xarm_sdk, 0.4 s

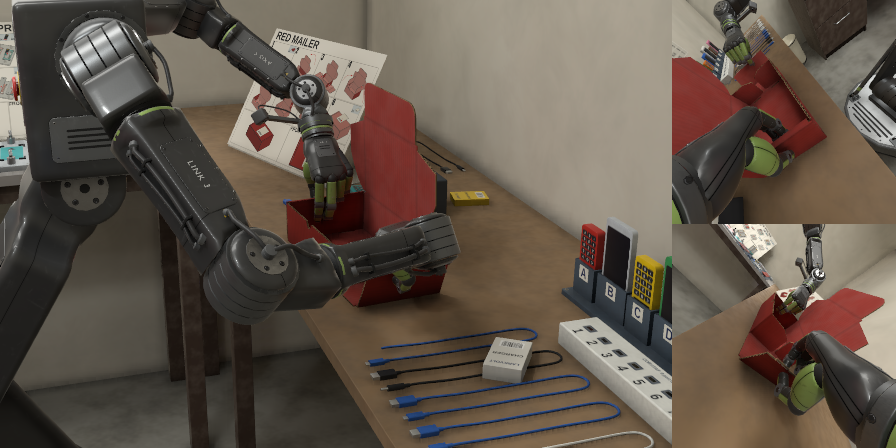R 452 -136 845, 20 43 -88, -7 90 42, 0, tips 18 36 106, 20 50 108, 6 44 66, -10 40 59, -21 40 53. L 423 187 844, -1 1 -100, -5 100 1, 3, tips 17 -37 123, 24 -56 123, 7 -55 122, -10 -43 56, -22 -42 51. Base. Camera -49 -1480 1471, 27 90 -35, 96 -29 -1
right.set_servo_cartesian([451.6, -136.3, 845.4, 154.5, 12.3, 178.6])
right.set_gripper_position(0)
right.move_thumb(17.8, 36.2, 105.8)
right.move_index(19.5, 49.9, 107.5)
right.move_middle(6.4, 43.9, 65.8)
right.move_ring(-9.5, 39.9, 59.0)
right.move_little(-21.2, 40.2, 53.2)
left.set_servo_cartesian([423.0, 186.6, 843.9, 179.6, -0.3, -177.3])
left.set_gripper_position(27)
left.move_thumb(16.7, -37.3, 123.1)
left.move_index(23.7, -55.6, 123.4)
left.move_middle(6.9, -55.1, 121.6)
left.move_ring(-9.9, -43.0, 56.0)
left.move_little(-22.0, -41.7, 50.9)
base.move(0.0, 0.0, 0.0)

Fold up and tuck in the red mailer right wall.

right.set_servo_cartesian([450.8, -126.3, 859.1, 164.4, 12.8, 180.8])
right.move_thumb(21.0, 58.1, 91.1)
right.move_index(24.5, 28.9, 88.5)
right.move_middle(6.5, 44.9, 63.0)
right.move_ring(-10.0, 41.3, 56.9)
right.move_little(-21.2, 41.3, 51.5)
left.set_servo_cartesian([421.4, 185.9, 839.6, 179.6, -0.5, -177.6])
left.set_gripper_position(0)
left.move_thumb(19.6, -71.8, 104.0)
left.move_index(20.8, -41.5, 117.2)
left.move_middle(4.7, -39.3, 111.7)
left.move_ring(-10.0, -43.0, 56.0)
left.move_little(-21.5, -41.3, 51.5)
